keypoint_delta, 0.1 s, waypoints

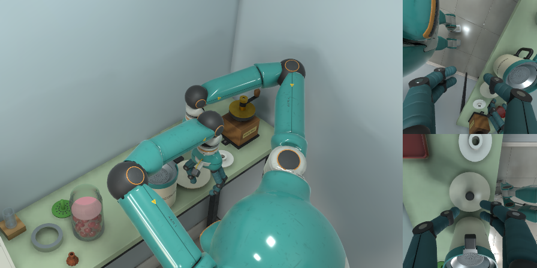R 61 1362 1347, 0 100 -1, 72 -1 -70, 37, tips 0 -28 146, 12 26 147, -12 26 147. L 92 1260 1121, 0 100 0, -88 0 47, 49, tips 0 34 145, 12 -32 146, -12 -33 147. Base. Camera 1477, 5 69 72, 100 -7 0

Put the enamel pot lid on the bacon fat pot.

R501546501503499500499499509t500500500i500500500m500500500 L498500500497501503505501499t500500500i500500500m500500500 B501500500
